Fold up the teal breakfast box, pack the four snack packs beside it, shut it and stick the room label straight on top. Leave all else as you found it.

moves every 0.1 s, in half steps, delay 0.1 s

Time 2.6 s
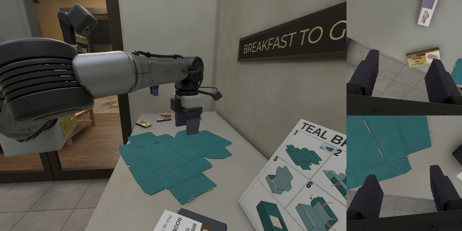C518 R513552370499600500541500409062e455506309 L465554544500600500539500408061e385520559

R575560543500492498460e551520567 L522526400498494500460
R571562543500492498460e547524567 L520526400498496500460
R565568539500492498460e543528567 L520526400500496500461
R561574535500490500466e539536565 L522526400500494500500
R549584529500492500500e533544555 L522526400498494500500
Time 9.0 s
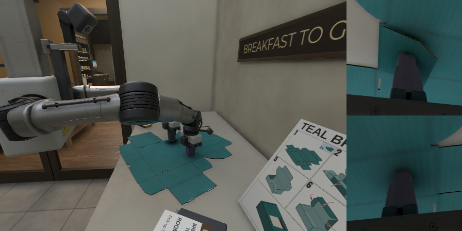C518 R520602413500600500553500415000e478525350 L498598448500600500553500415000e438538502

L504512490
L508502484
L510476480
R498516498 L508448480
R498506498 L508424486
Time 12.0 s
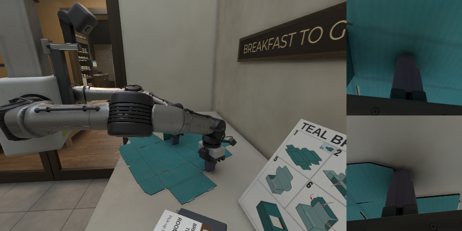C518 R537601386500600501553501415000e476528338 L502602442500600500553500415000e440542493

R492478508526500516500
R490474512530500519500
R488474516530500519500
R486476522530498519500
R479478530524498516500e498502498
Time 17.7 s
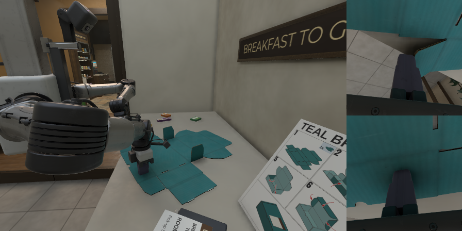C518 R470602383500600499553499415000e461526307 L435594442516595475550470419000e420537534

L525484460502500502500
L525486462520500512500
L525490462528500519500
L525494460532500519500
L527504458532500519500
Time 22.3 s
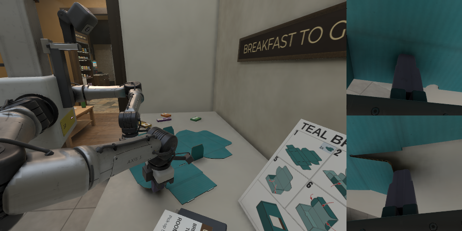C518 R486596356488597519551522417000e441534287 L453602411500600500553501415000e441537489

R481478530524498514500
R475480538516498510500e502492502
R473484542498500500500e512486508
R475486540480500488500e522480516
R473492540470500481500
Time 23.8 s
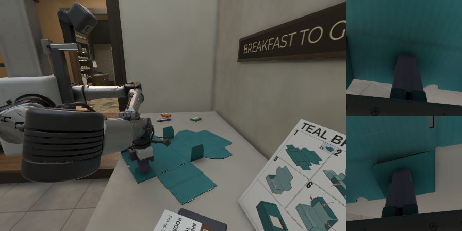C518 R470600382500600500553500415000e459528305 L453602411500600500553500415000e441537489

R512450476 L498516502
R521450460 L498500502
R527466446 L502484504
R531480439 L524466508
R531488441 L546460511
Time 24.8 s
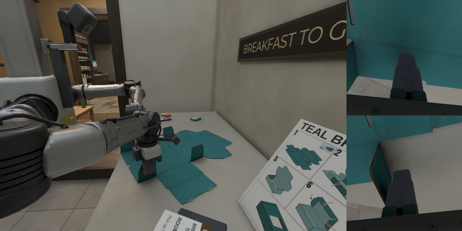C518 R479589366500600500553500415000e446529292 L459595413500600500553500415000e440534491

hold
R464504477 L514500502500514498540
R429508463 L526500504500530496540
R418510484e463514471 L526502504500536496540e498494500
R434510517e498496500 L526502504500536494540
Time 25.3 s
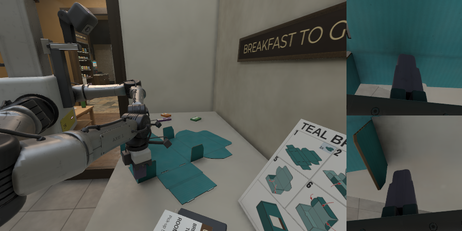C518 R469590361500600500552500415000e440532287 L463595413502600500540499408000e440534491

R466506523 L534498509500536494540
R492502512 L534498509500536494540
L530500505500534494540
L526502502500534496540
L528500505500536496540
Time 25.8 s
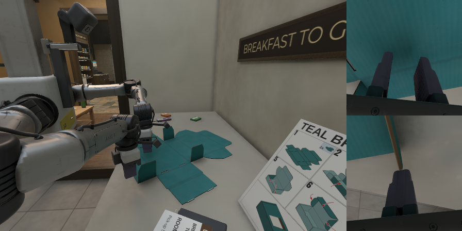C518 R463591364500600500553500415000e440531287 L471595415506600499507498400037e440533491

L532500507500536494540
L532500507500534494540
L528500505500534494534
L528500505500536494500
L526502504500534496500
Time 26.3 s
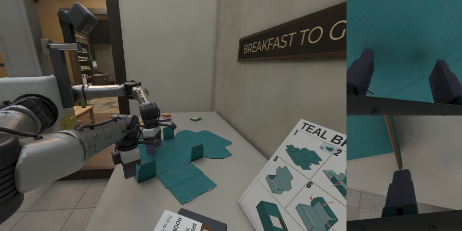C518 R463591364500600500553500415000e440531287 L479595416510599496474499403082e440535491

L526508504500532496500e500500498
L524516502500526496500e500508498
L516524502500516496500e500516500
L504530500e500514500
L500526500e500512498
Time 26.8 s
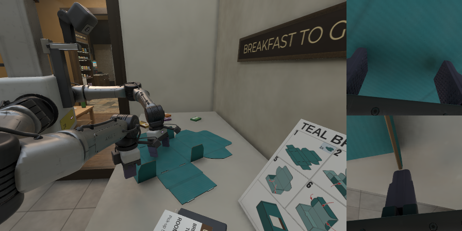C518 R463591364500600500553500415000e440531287 L484599417512599493452500412094e440537491

L500518500
R500500500
L500508500
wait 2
R506500504 L500514500
R512498508 L500522500
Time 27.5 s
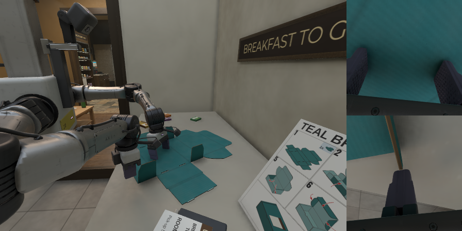C518 R463591364500600500553500415000e440531287 L484601417512599493452500412093e440539490

R516492508498500502500 L500528500
R516486508498500504500 L500532500
R518480512498500506500
R524474516496500506500
R530472521496500506500 L500532500
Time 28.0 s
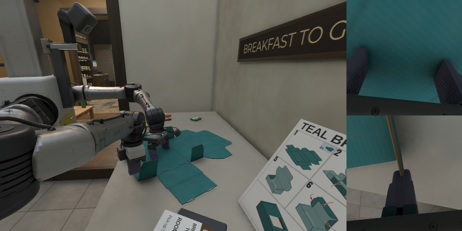C518 R466588367497600498553500415000e444529290 L484601417512599494452500412093e440539490

R536474525496500508500
R540480527494500508500
R541486529494500508500
R541492529496500508500
R540498527494500510500e535478545
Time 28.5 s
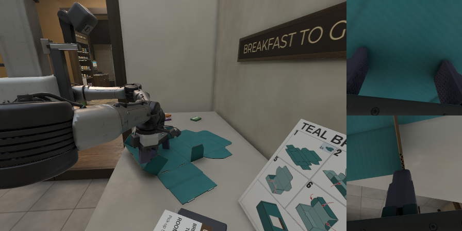C518 R475582373489599493553500415000e454523300 L484601417511599494452500412093e440539490

R538506525494500510500
R536510525494500508500
R530514523494500508500
R524516518496500508500
R514514510
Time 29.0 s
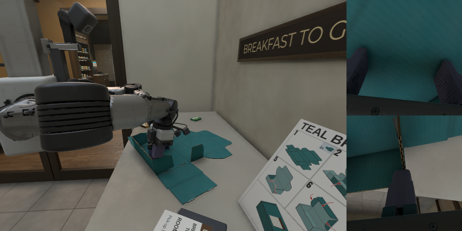C518 R486582380481597488553500415000e463519312 L484601417511599494452500412093e440539490

R506502504
R512466510502500494500
R530436523506500488500
R559452537508500486500e511476530
R585488548508500488500e527490553
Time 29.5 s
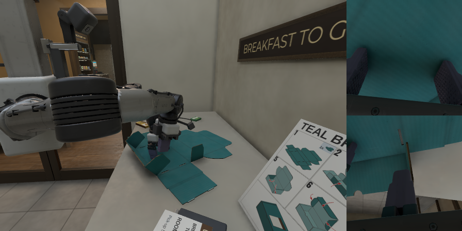C518 R491576384483598489552500415000e464517316 L484601417511599494452500412093e440539490

R597508552508500488500e535502567
R599512552508500486500e533508567
R599514552508500486500e531510571
R599514554508500486500
R597518556506500490500
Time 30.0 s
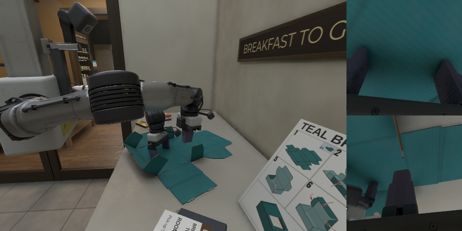C518 R517575397494600497552500415000e473517333 L484601417511599494452500412093e440539490

R591524558504500494500
R577536553
R561552543
R530568523e509538552
R504576504
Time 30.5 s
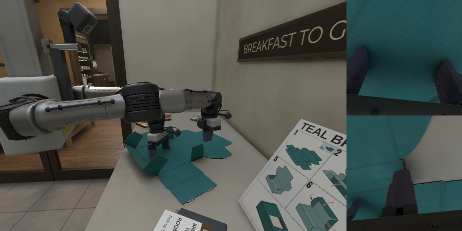C518 R540583412499600500552501415000e479527357 L484601417511599494452500412093e440539490

R494550494
R496520496500500498500
hold
hold
hold
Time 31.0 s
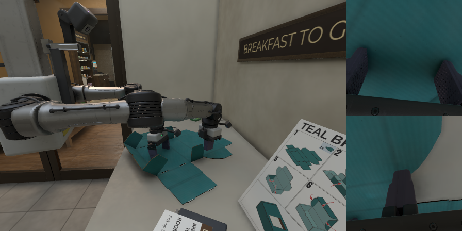C518 R540593412500600500552500415000e480531359 L484601417511599494452500412093e440539490

hold
R496502498
R494502498
hold
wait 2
R488502494
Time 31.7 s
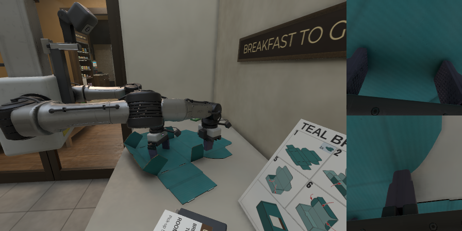C518 R540593412500600500552500415000e480531358 L484601417511599494452500412093e440539490

R480500490500498500500
R480492488500498498500
R482484490504500494500
R476480488506500492500
R470476483506500490500
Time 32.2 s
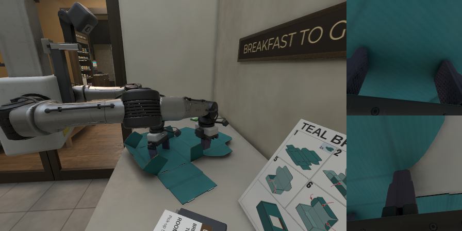C518 R536590410504600503553500415000e479529352 L484601417511599494452500412093e440539490

R464476479506500488500
R461478473508500488500e481474436
R455484471508500488500e477476434
R451488471508500486500e475484432
R447494469510500486500e473490431
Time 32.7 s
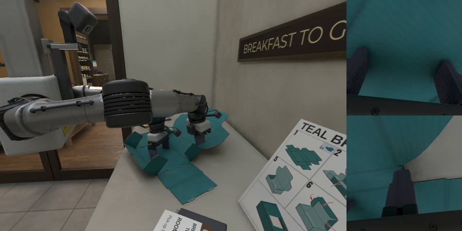C518 R528582406518598511553499415000e475521336 L484601417511599494452500412093e440539490

R447500469510500488500
R449508471508500488500
R452514473508500486500 L498528500500502498500
R456518475508500488500 L490500498502512500500
R462522479508500490500 L480468494502524502500
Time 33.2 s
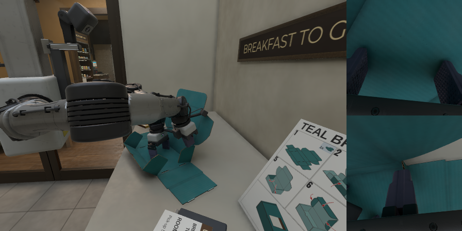C518 R517580399532593519553499415000e467520319 L485601417510599495452500412093e440539490

R476524490 L470440491504532502500
R492526498 L466432495506532504500
R500522502 L456446501506532506500e496458510
L440462505506530506500
L428474507506530506500
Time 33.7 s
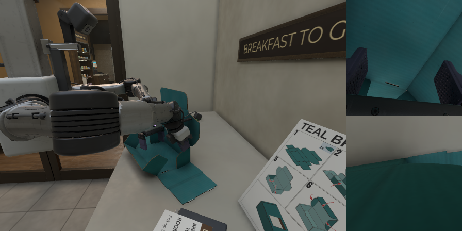C518 R513583396536591522553500415000e464523313 L475587416505600497429501430094e440531491

L422480509506530506500
L426488525504524506500
L431498543502516506500
L439508561502508504500e481494562
L451512569e477496566
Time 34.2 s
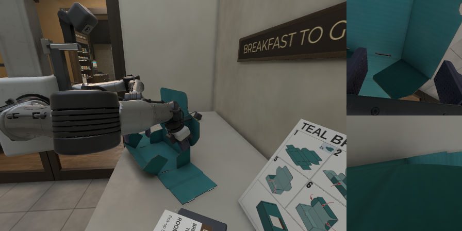C518 R513583397536591522553499415000e464523314 L456584423501600500415500447094e437527500

L485506556e481500550
L519498536e490502526
L538494525e494498514
L538496525
L540504527
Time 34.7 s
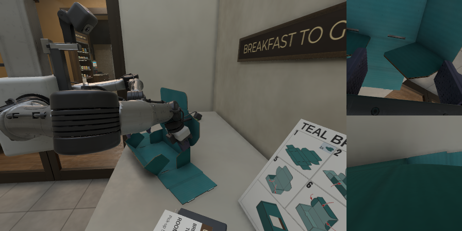C518 R513583397536591522553499415000e464522314 L457583434500600499415499447094e433526511

R498516502 L540510527
R502510504 L538518525
R506504506500500504500 L532524523
R508500508498500504500 L520524512
R508500506498500504500 L508524502
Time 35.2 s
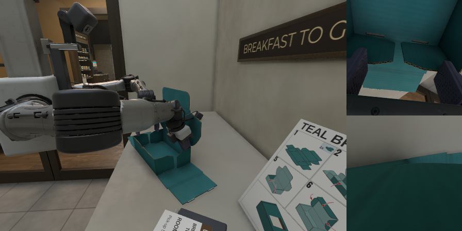C518 R514582397534592521553500415000e465522314 L467584439499600499415498447093e433528513

L504524500
hold
hold
hold
hold
R498488504500500500540
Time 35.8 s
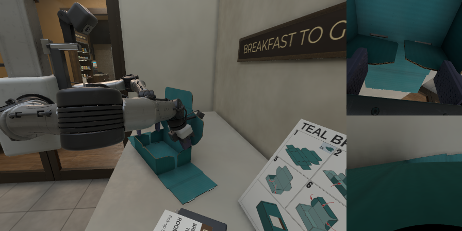C518 R515582398533592521553500415000e465522316 L468583439500600500415500447093e433528513

R492474502
R481474470496500506500e482484478
R473486431492502512500e469492455
R486500412492500516500e465506447
R506514412492500516500e473514459
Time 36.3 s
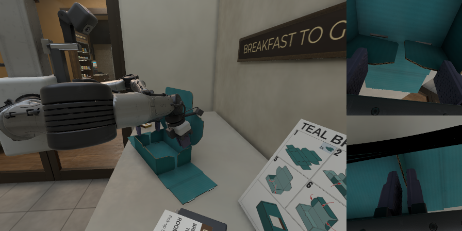C518 R511577391529594518553500415016e462520311 L468583439501600500415501447093e433527513

R532524419490500516500e484514476
R549532425490500514500e500516496
R557536429490500514500e508514506
R557536429490500514500e514512514
R557536431490500516500
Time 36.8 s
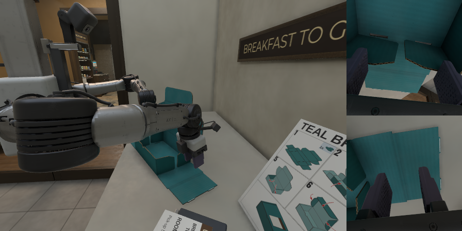C518 R520584370515598510553500415040e459524305 L468584439500600500415501447093e433527513

R557540431490500516500
R557548439490500514500
R553554453490500514500
R532550475
R510538492
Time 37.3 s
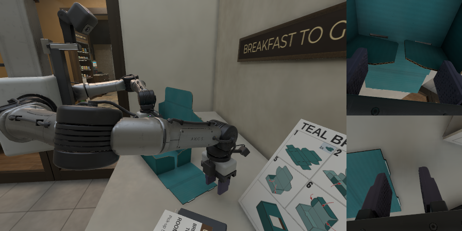C518 R536595353500600501553501415040e466529314 L468584439500600500415501447093e433527513

R500526498
R498518500
R498510500
R498504500
hold
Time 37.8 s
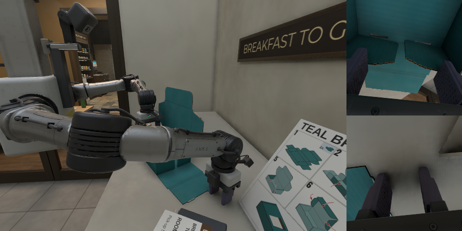C518 R537602352500600500553500415040e467533316 L468584439501600500415501447093e433527513

hold
R498502506
R498504510500502500500e502494506
R496504510e502490506
R492502510e504496504
hold
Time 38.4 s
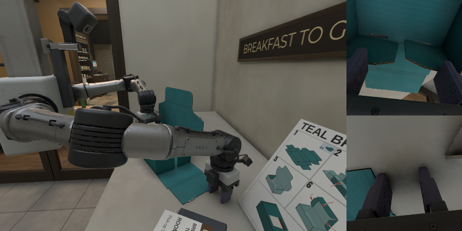C518 R537602354500600500553500415040e468532317 L468584439501600500415501447093e433527513

hold
R496496502
R496488504502500502500
R494480506510500506500
R492476508520500512500
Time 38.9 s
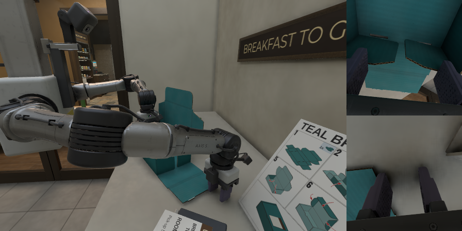C518 R537601354499600501553501415039e467531317 L468584439501600500415501447093e433527513

R490474512526500516500
R488472516528500519500
R484472524530500519500
R479474530530498519500
R475482536528498517500
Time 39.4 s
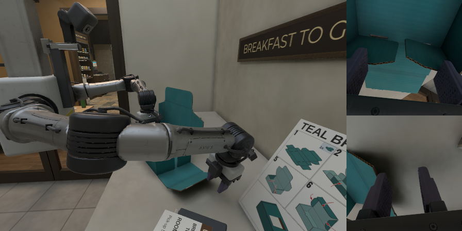C518 R535592357485596524550528418039e467532316 L468584439501600500415501447093e433527513

R469490541524500514500
R457496537514500510500e492498486
R448498525
R448506511
R450520503
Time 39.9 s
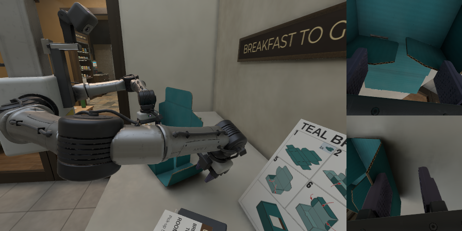C518 R525589365477590537547543423039e465533312 L468583439501600500415501448093e433528513

R456534497
R462540491502500502500
R472514501512500508500
R478484518522498514500
R477470530528498519500
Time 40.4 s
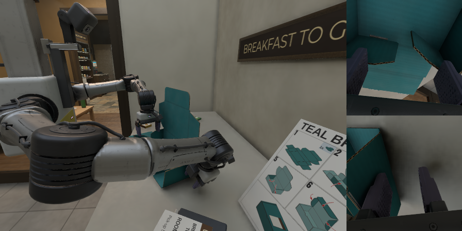C518 R517594365474587542545550426040e460535305 L468584439501600500415501448093e433528513

R473470536526498516500e500502500
R469470539516498510500e500492500
R469468545
R467474547498498500500
R465480549492498496500
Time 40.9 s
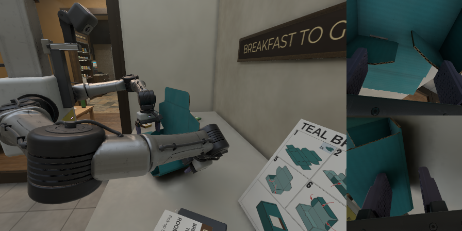C518 R510585375467577554540564434040e459535305 L468584439501600500415501448093e433528513

R463486549482498490500
R463492549474500484500
R465502549468500481500
R469512545468498481500e519464532
R479520530468498481500
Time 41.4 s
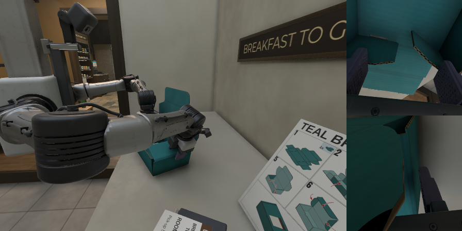C518 R502583388477590537547543423040e461529307 L468584439501600500415501448093e433528513

R488526512466500481500
R494532504466500479500
R496536502468500479500
R498536500472500481500
R500536496476500486500
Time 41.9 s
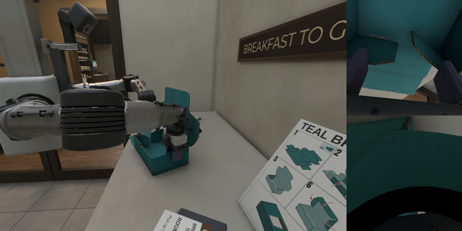C518 R500590392495599509552511415040e466523316 L468584439501600500415501448093e433527513

R504532488484500492500
R508526482
R508520484
R504518492
R502516492
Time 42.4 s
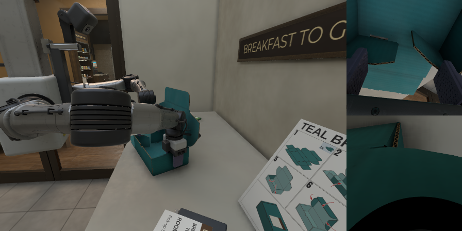C518 R501595390499600501552501415042e468523319 L468584439501600500415501447093e433527513

hold
R502510490
hold
R502510490498498498465
hold
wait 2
